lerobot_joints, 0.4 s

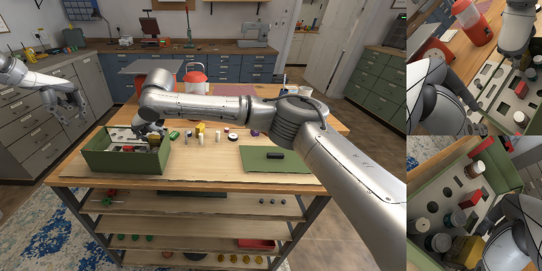R joints 91 15 -70 87 74 -67 -6, 631 208 922, 33 -20 -92, 1 98 -21, 28, tips 14 20 134, 16 78 136, 7 49 68, -11 47 60. L joints 46 96 -22 119 101 -67 13, 561 407 1044, 0 0 -100, -88 47 0, 10, tips 15 -32 134, 16 -70 136, 7 -47 80, -11 -44 71. Torso joints 581. Base. Head 3 36. Camera 143 7 1301, 81 4 -59, 5 -100 0
{"right_j1.pos": 91.3, "right_j2.pos": 15.2, "right_j3.pos": -69.5, "right_j4.pos": 86.6, "right_j5.pos": 73.7, "right_j6.pos": -67.2, "right_j7.pos": -5.6, "right_grip.pos": 27, "right_thumb_x.pos": 13.5, "right_thumb_y.pos": 19.7, "right_thumb_z.pos": 133.8, "right_index_x.pos": 16.3, "right_index_y.pos": 78.5, "right_index_z.pos": 135.5, "right_middle_x.pos": 6.8, "right_middle_y.pos": 48.5, "right_middle_z.pos": 67.8, "right_ring_x.pos": -10.8, "right_ring_y.pos": 47.1, "right_ring_z.pos": 60.1, "left_j1.pos": 45.6, "left_j2.pos": 96.2, "left_j3.pos": -22.5, "left_j4.pos": 118.9, "left_j5.pos": 100.5, "left_j6.pos": -67.3, "left_j7.pos": 13.2, "left_grip.pos": 10, "left_thumb_x.pos": 15.4, "left_thumb_y.pos": -31.7, "left_thumb_z.pos": 134.2, "left_index_x.pos": 16.3, "left_index_y.pos": -69.5, "left_index_z.pos": 135.8, "left_middle_x.pos": 6.7, "left_middle_y.pos": -46.6, "left_middle_z.pos": 80.1, "left_ring_x.pos": -10.7, "left_ring_y.pos": -43.6, "left_ring_z.pos": 71.2, "t1.pos": 581.1, "forward.pos": 0.0, "left.pos": 0.0, "turn_left.pos": 0.0, "pan.pos": 2.6, "tilt.pos": 36.0}

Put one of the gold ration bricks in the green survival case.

{"right_j1.pos": 90.8, "right_j2.pos": 15.0, "right_j3.pos": -69.9, "right_j4.pos": 86.6, "right_j5.pos": 73.1, "right_j6.pos": -66.8, "right_j7.pos": -5.5, "right_grip.pos": 12, "right_thumb_x.pos": 14.5, "right_thumb_y.pos": 32.7, "right_thumb_z.pos": 131.8, "right_index_x.pos": 17.8, "right_index_y.pos": 64.7, "right_index_z.pos": 132.6, "right_middle_x.pos": 6.8, "right_middle_y.pos": 47.7, "right_middle_z.pos": 68.0, "right_ring_x.pos": -10.8, "right_ring_y.pos": 47.2, "right_ring_z.pos": 60.1, "left_j1.pos": 45.6, "left_j2.pos": 96.1, "left_j3.pos": -22.5, "left_j4.pos": 118.9, "left_j5.pos": 100.4, "left_j6.pos": -67.3, "left_j7.pos": 13.2, "left_grip.pos": 9, "left_thumb_x.pos": 15.5, "left_thumb_y.pos": -31.0, "left_thumb_z.pos": 134.1, "left_index_x.pos": 16.1, "left_index_y.pos": -69.2, "left_index_z.pos": 135.8, "left_middle_x.pos": 6.6, "left_middle_y.pos": -46.7, "left_middle_z.pos": 80.3, "left_ring_x.pos": -10.6, "left_ring_y.pos": -43.3, "left_ring_z.pos": 70.8, "t1.pos": 581.1, "forward.pos": 0.0, "left.pos": 0.0, "turn_left.pos": 0.0, "pan.pos": 2.7, "tilt.pos": 36.1}
